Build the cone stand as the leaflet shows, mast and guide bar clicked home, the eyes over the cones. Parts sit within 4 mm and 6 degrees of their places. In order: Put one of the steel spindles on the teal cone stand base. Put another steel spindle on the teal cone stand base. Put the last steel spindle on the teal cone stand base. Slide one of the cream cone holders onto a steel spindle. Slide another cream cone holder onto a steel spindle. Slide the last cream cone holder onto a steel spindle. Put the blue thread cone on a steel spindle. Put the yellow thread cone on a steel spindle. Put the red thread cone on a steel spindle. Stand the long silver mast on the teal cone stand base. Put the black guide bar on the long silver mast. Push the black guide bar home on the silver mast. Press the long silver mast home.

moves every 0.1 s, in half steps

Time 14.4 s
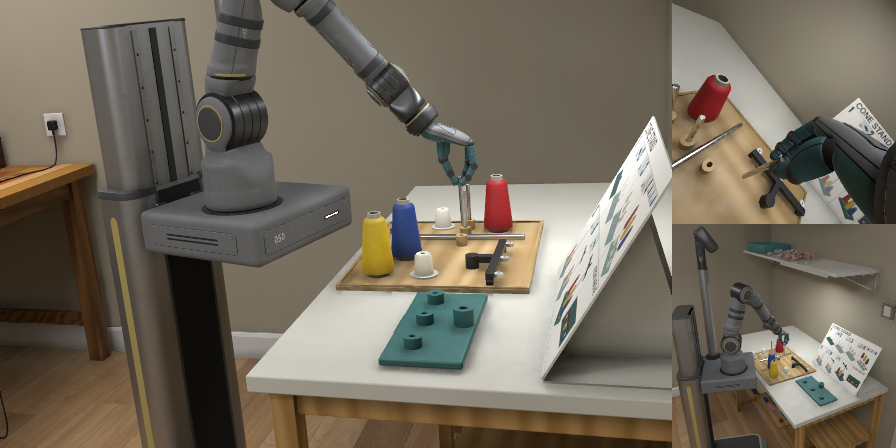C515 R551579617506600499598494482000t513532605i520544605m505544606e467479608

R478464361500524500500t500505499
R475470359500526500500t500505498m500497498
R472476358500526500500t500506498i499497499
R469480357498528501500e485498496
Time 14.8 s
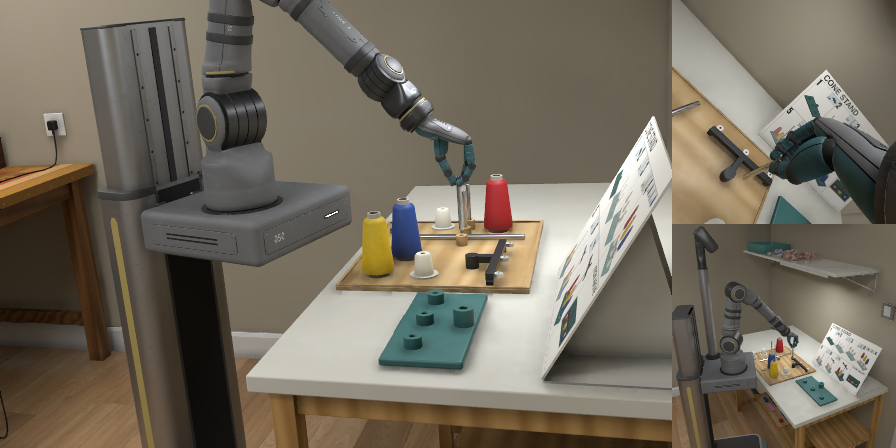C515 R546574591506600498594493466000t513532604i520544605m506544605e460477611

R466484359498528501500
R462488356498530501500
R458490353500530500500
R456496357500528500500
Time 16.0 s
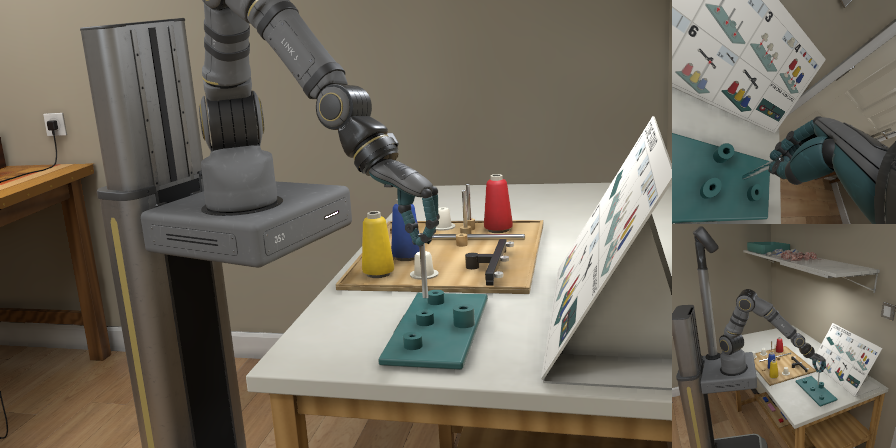C515 R522579524504600495569494428000t513532604i520544605m506544605e459483588

R457538418500508500500
R472532447
R483524470t500505498m500498499
R492514488t500504499
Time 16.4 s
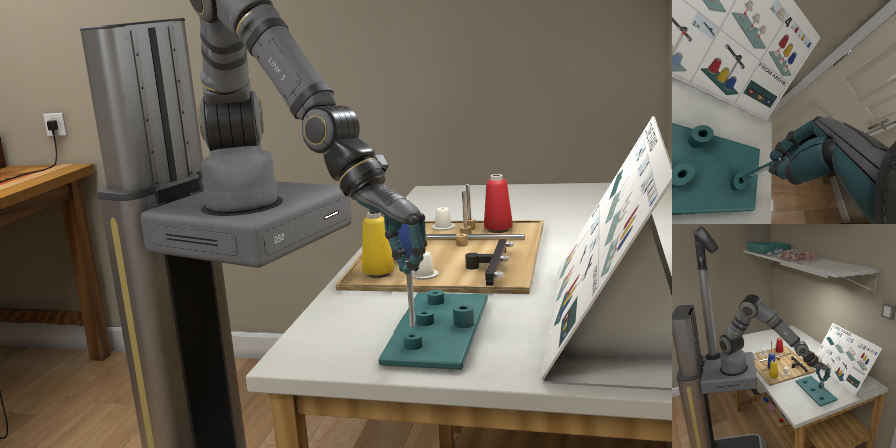C515 R517584515504600495567494426000t513532604i520544605m506544605e457487579

hold
hold
Ri499498500
hold
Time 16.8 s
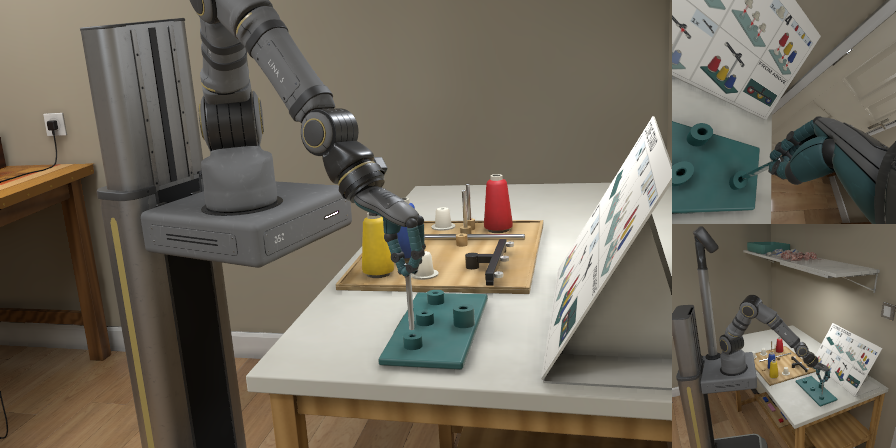C515 R517585514504600495567494426000t513532604i520544606m506544605e457488578

hold
hold
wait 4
R502502499
R503504501
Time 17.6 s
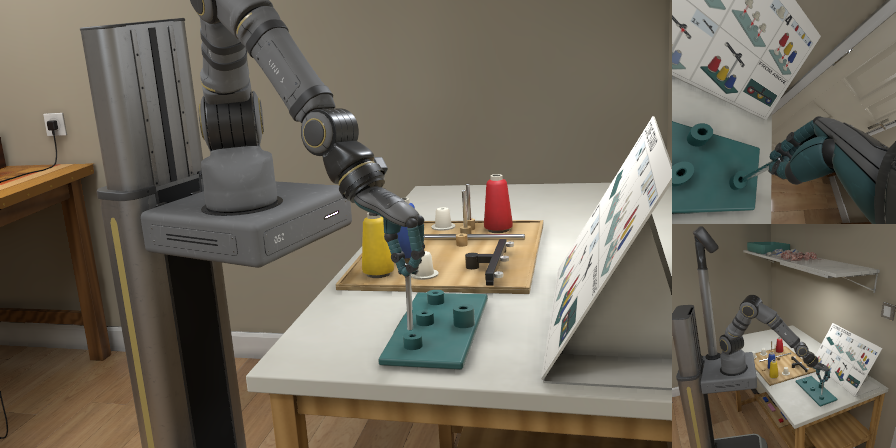C515 R517585515504600495567494426000t513532604i520545606m506544605e457488579

R504508500
R504510498
R504512498
R502510499
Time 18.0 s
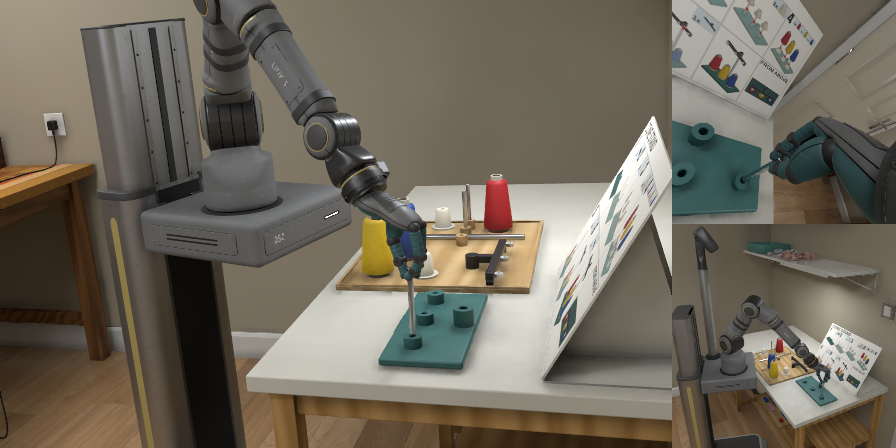C515 R518587514504600495567494426000t513532604i520545606m506544605e459488578

R500508500
R500508500
R500508500
R497510499
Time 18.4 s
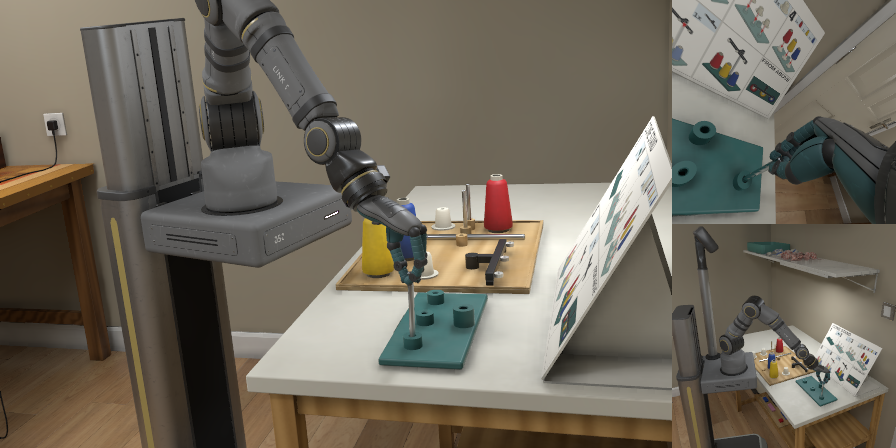C515 R518588515504600495567494426000t513532604i520545606m506544605e460489577

R497510499
R497512499
R497512499
R499512498
